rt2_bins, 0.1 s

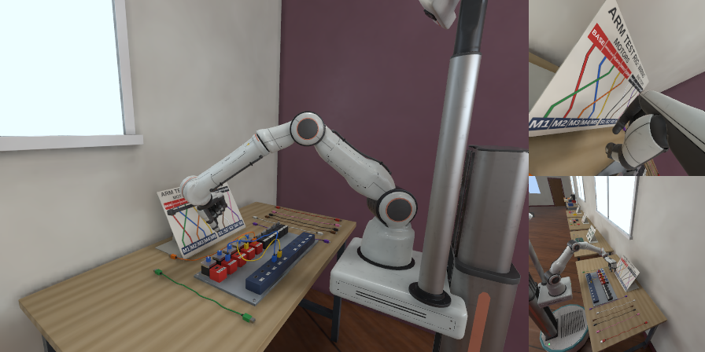R 710 101 123, -8 -43 -90, 70 -66 26, 9, tips 21 45 177, 22 89 178, 9 61 105, -14 57 94, -30 55 85. Base. Camera -3 849 533, 52 -83 -19, -84 -53 2

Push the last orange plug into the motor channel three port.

0 128 129 128 128 128 128 239 128 128 128 128 128 128 128 128 128 128 128 128 128 128 128 127 146 128
